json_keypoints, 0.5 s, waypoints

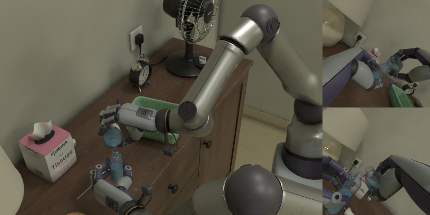R 620 -73 205, 63 -19 -75, 73 -16 66, 46, tips 17 17 137, 25 77 138, 5 80 138, -14 76 134. L 606 -11 154, -7 -98 -17, -99 9 -8, 31, tips 17 -26 137, 24 -73 138, 5 -74 138, -14 -72 134. Camera 473 698 933, 1 -77 -63, -100 1 -2
{"right": {"points": [543.8, -50.8, 295.5, 595.9, -68.0, 183.9, 644.0, -78.4, 227.1], "thumb": [17.3, 16.7, 137.0], "index": [24.8, 77.4, 138.0], "middle": [5.5, 80.0, 138.3], "ring": [-14.0, 76.0, 133.7]}, "left": {"points": [615.2, 107.3, 174.5, 581.2, -8.3, 151.6, 631.7, -12.7, 155.6], "thumb": [17.1, -26.1, 136.6], "index": [24.4, -72.9, 138.2], "middle": [5.5, -73.8, 137.9], "ring": [-13.7, -72.4, 133.7]}}

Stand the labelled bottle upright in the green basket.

{"right": {"points": [544.6, -56.4, 297.3, 601.2, -69.7, 189.4, 638.8, -79.4, 222.2], "thumb": [18.7, 49.7, 128.9], "index": [22.9, 58.7, 133.0], "middle": [5.5, 68.5, 134.9], "ring": [-14.2, 73.4, 133.1]}, "left": {"points": [614.7, 107.3, 174.7, 588.5, -9.1, 152.4, 624.3, -12.1, 155.2], "thumb": [18.9, -56.1, 127.6], "index": [23.4, -55.1, 132.8], "middle": [5.5, -64.0, 134.5], "ring": [-13.6, -67.7, 132.4]}}
